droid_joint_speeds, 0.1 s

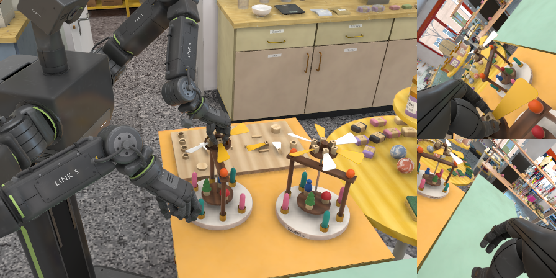R joints 113 75 -96 129 78 -73 48, 454 -252 334, 0 0 -100, 99 17 0, 30, tips 12 18 104, 20 61 105, 6 60 105, -8 34 55, -18 33 50. L joints 138 17 -134 127 79 -70 122, 452 114 274, 1 14 -99, -92 -38 -7, 2, tips 14 -28 105, 13 -49 105, 6 -37 53, -8 -35 47, -18 -35 43. Torso joints 782. Base. Camera 668 -802 909, -22 80 -56, 97 26 -1

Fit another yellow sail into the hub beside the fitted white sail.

[0.00, 0.00, 0.00, 0.00, 0.00, 0.00, 0.00, 0.63, 0.000, 0.000, 0.000, 0.000, 0.000, 0.000, 0.000, 0.000, 0.000, 0.000, 0.000, 0.000, 0.000, 0.000, 0.000, -0.02, 0.04, -0.02, 0.04, -0.10, 0.03, 0.08, 1.00, -0.002, -0.011, -0.007, 0.008, 0.014, -0.003, 0.000, 0.000, 0.000, -0.009, -0.018, -0.006, 0.000, 0.000, 0.000, 0.000, 0.000, 0.000, 0.00]
